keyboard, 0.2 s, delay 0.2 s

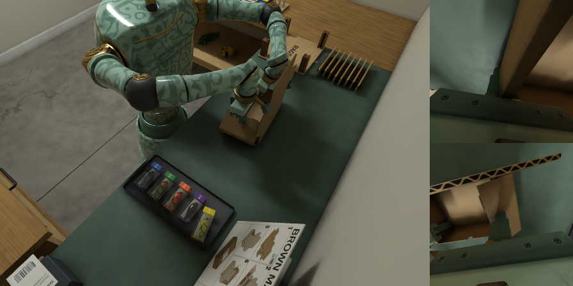R 99 692 573, 2 100 4, -51 5 -86, 0. L 180 797 800, -27 95 15, -50 -1 -86, 9. Base. Camera 817, 0 82 57, 100 0 0

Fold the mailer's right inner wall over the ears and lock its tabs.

R> d1 f4 w1 k2 j1 z37 L> x9
